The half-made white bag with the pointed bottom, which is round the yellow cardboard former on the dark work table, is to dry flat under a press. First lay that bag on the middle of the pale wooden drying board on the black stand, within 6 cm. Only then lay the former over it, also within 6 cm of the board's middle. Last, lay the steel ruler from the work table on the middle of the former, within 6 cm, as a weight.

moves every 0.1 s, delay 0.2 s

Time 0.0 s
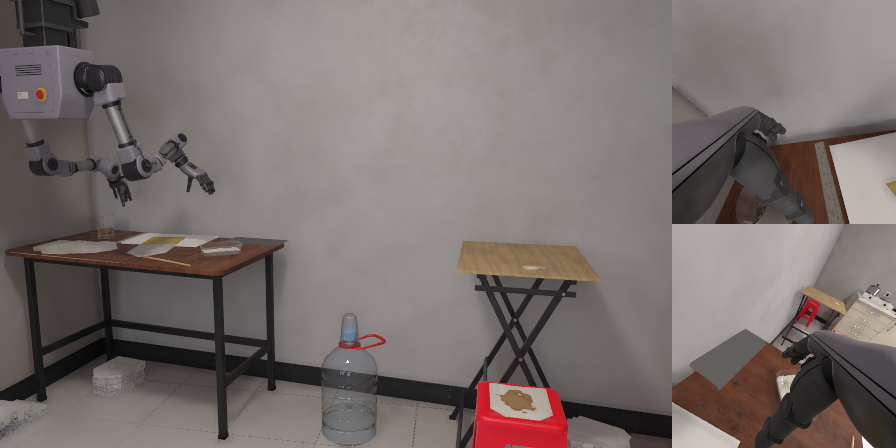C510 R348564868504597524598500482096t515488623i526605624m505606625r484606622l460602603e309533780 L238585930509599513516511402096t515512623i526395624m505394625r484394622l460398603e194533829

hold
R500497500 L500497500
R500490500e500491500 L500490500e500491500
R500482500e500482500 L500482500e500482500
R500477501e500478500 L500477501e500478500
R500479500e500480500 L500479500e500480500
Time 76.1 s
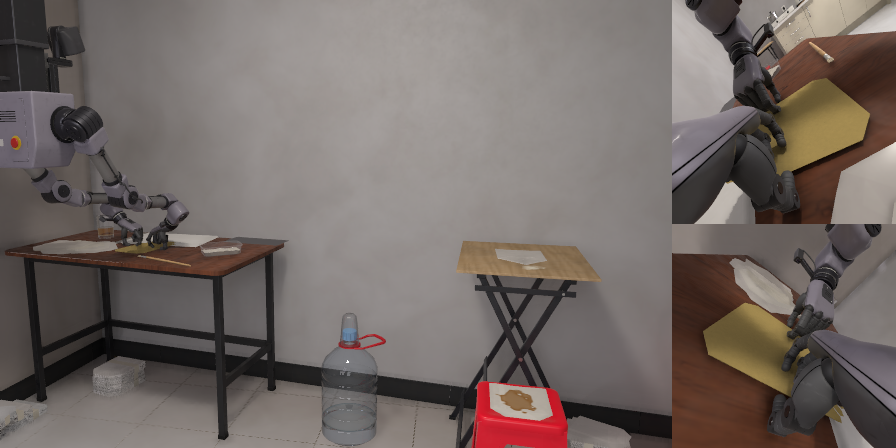C510 R298631860488599507415487551020t516522608i523571610m505544574r489540566l473537560e295560778 L266631874511599497404512525020t516478608i523429609m505456574r489460566l473463559e212560814

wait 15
Rt499500501
hold
hold
hold
hold
hold
hold
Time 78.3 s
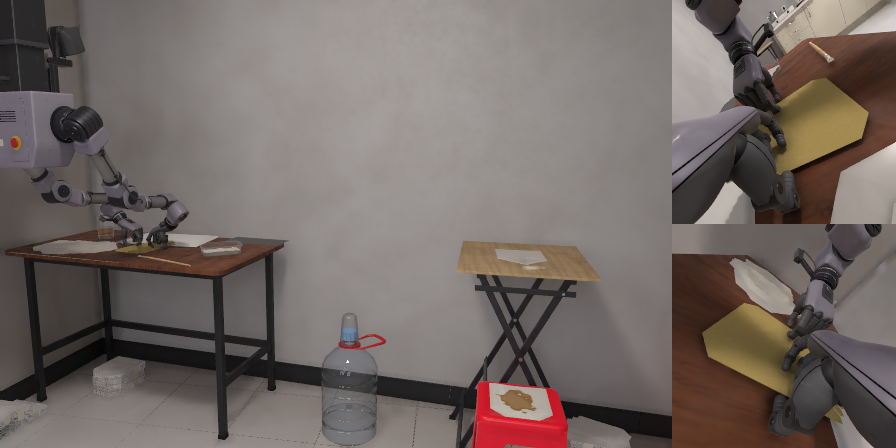C510 R298631860488599507415487551020t515522608i523571610m505544574r489540566l473537560e295560778 L266631874511599497404512525020t516478608i523429609m505456574r489460566l473463559e212560814

hold
Rt500499500
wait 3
R499500500 L501500499
R498499500
R497499501 L502499499
R498499502 L502499499
R499499502 L502500499
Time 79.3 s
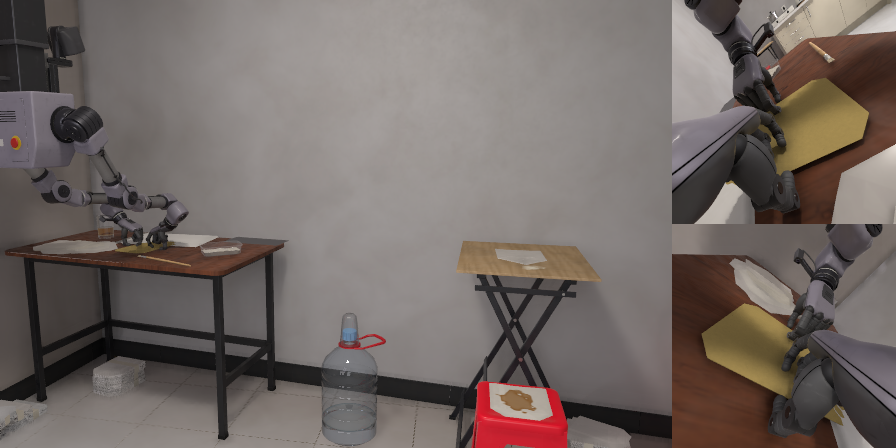C510 R297631860488599507415487551020t515522608i523571610m505544574r489540566l473537560e294561778 L266631874511599497404512525020t516478608i523429609m505456574r489460566l473463559e212560814

hold
Rt500501500
hold
hold
Lt500500501
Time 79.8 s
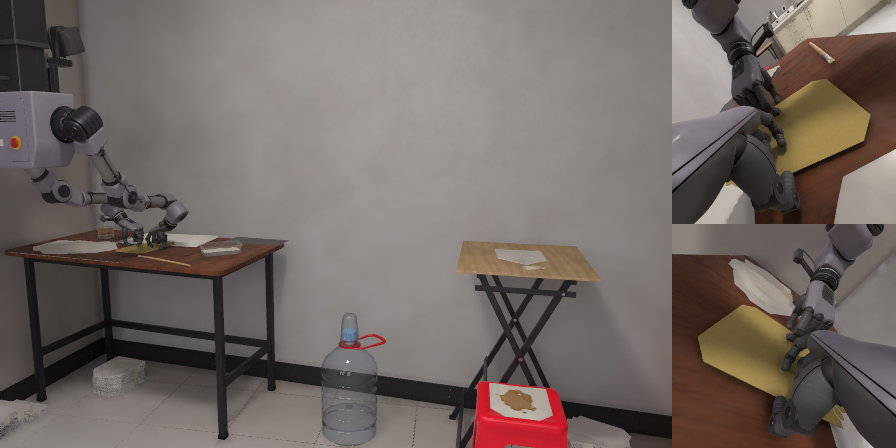C510 R297630861488599507415486551020t515522609i523571610m505544574r489540566l473537560e294560779 L267631873511599497404512525020t515478608i523429609m505456574r489460566l473463559e212560813

R499500500 L501500500
R497500501 L503500499
R495500502 L504500498
R495500502 L505500498
R495500502t501503499 L505501497t500497499
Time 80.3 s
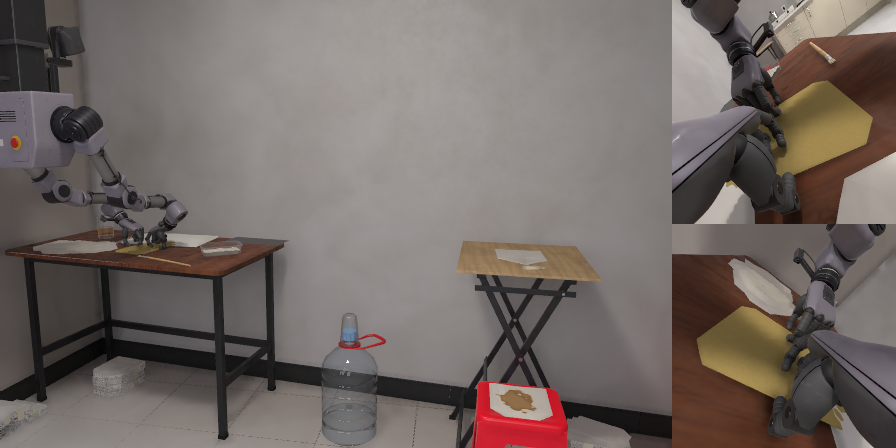C510 R296630861488599507415487551022t515520609i523571610m505544574r489540566l473537560e294560779 L268631873511599497404511525023t515480609i523429609m505456574r489460566l473463559e213560813

Rt501504498
Rt501506498 Lt501495498
Lt501493498
Rt501507498
Rt501508498 L503500498499500499500t501492498
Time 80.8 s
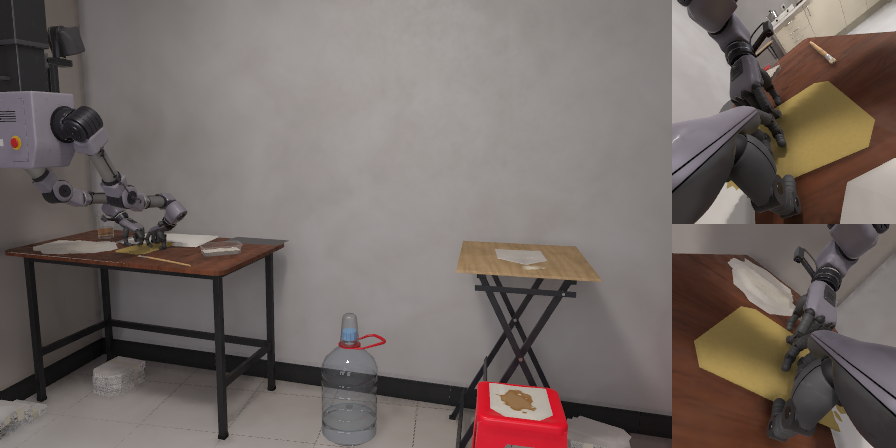C510 R296630861489599507415487551024t515518609i523571610m505544574r489540566l473537560e293560779 L268631873511599497404511525024t515482609i523429609m505456574r489460566l473463559e213560813

Rt501509498 Lt502491498
Rt501510497 Lt502490497
Lt502489497
Rt502511497
Rt502512497 Lt502489497
Lt502489498
hold
R495500500t502511498 L504500497
R494500498 L503500494t502489498
R492500495 L501500491t502489499
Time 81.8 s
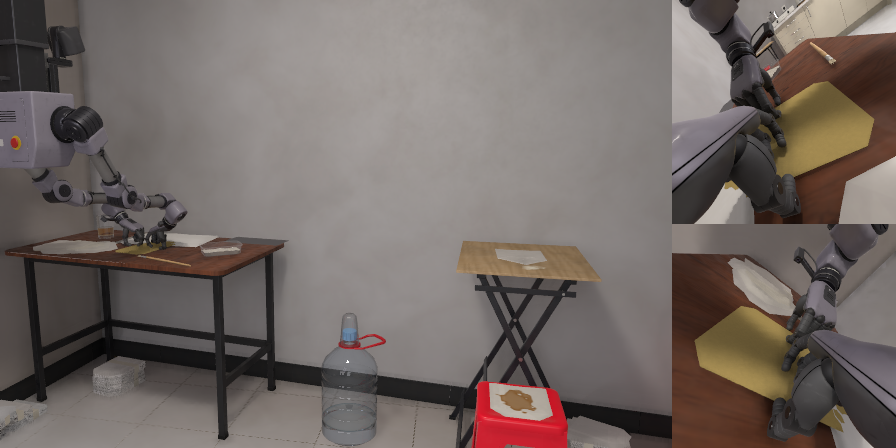C510 R296630861489599507415487551023t515519608i523571610m505544574r489540566l473537560e293560779 L268631873511599496404512525024t515481609i523429609m505456574r489460566l473463559e213560813

R492499494t502511499 L501500490
R492499494 L501500490
R492499495 L501500491
R492500494 L501500490
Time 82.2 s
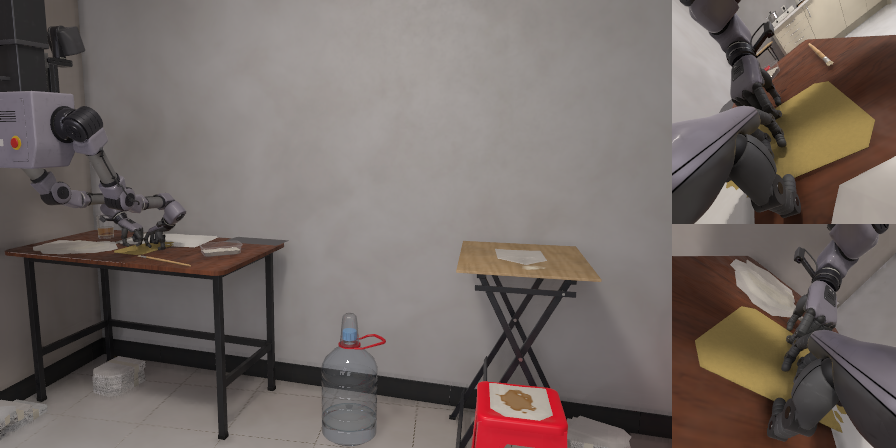C510 R295630859489599507415487551023t515519609i523571610m505544574r489540566l473537560e291563776 L267630871511599497404511525024t515481610i523429609m505456574r489460566l473463559e212562810

R492500495 L501500490
R492500496t501511498 L502500491
hold
hold
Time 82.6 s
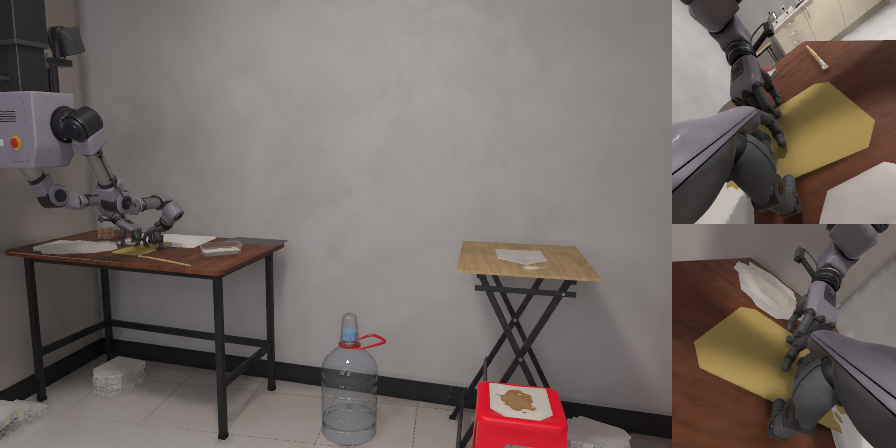C510 R294630856489599507415487551024t515519610i523571610m505544574r489540566l473537560e289565773 L266630868511599497404511525024t515482610i523429609m505456574r489460566l473463559e211565806

R495500501
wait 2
Rt503511498 Lt502489498
R495500502 L504500498
R496500504 L505500500
R497500506 L506500502
